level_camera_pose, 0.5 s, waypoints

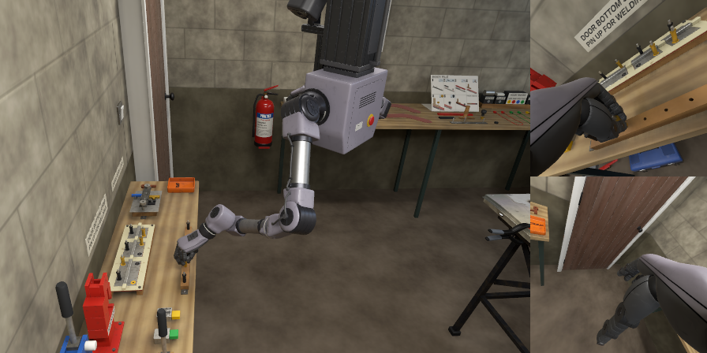R 196 676 2037, 0 100 0, -78 0 62, 96, tips 15 -12 123, 26 105 124, 5 106 125, -16 106 122, -40 102 103. L -236 994 1206, -12 99 -4, 95 13 29, 0, tips 15 -39 123, 21 -52 125, 5 -56 125, -11 -40 62, -27 -38 56. Base. Camera 1892, 3 46 89, 100 -5 0
R549669759500600500422500562096t500500500i500500500m500500500r500500500l500500500 L441748552488599496595513529000t500500500i500500500m500500500r500500500l500500500 B500500500

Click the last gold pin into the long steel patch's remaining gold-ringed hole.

L429741544488599496595513529000t505469484i499515493m500517491r500499495l500499497 B500501500
